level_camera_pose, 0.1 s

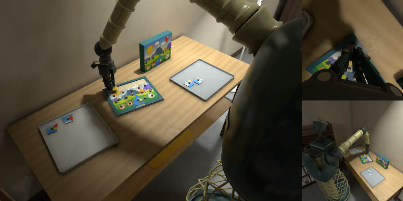R -235 797 958, 1 100 0, 40 0 92, 11. Base. Camera 859, 0 69 72, 100 0 0
R441699489501600500540500592011 B500500500

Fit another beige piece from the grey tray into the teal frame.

R440699489500600500539500592000
